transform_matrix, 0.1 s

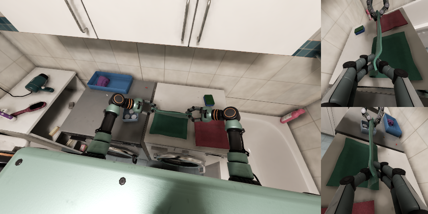R 507 -111 997, 25 78 -57, 91 1 41, 0, tips 0 -8 146, 12 3 147, -12 4 148. L 508 111 999, 26 -78 -56, -91 -1 -41, 0, tips 0 7 146, 12 -6 148, -12 -5 147. Base. Head 9 57. Camera 124 10 1640, 53 8 -84, 15 -99 0
right matrix: -0.328 0.910 0.253 0.507 0.622 0.007 0.783 -0.111 0.711 0.414 -0.568 0.997; gripper: 0.000; thumb: 0.000 -0.008 0.146; index: 0.012 0.003 0.147; middle: -0.012 0.004 0.148
left matrix: -0.321 -0.910 0.262 0.508 -0.622 -0.006 -0.783 0.111 0.714 -0.415 -0.564 0.999; gripper: 0.000; thumb: 0.000 0.007 0.146; index: 0.012 -0.006 0.148; middle: -0.012 -0.005 0.147
base: 0.000 0.000 0.000
head: 0.149 1.001

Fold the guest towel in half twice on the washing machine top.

right matrix: -0.401 0.861 0.311 0.471 0.623 0.007 0.782 -0.113 0.672 0.508 -0.539 0.974; thumb: 0.000 0.021 0.128; index: 0.012 -0.018 0.134; middle: -0.012 -0.021 0.133
left matrix: -0.388 -0.862 0.327 0.471 -0.630 -0.011 -0.777 0.113 0.673 -0.507 -0.539 0.974; thumb: 0.000 -0.024 0.126; index: 0.012 0.019 0.133; middle: -0.012 0.018 0.134
head: 0.147 1.000
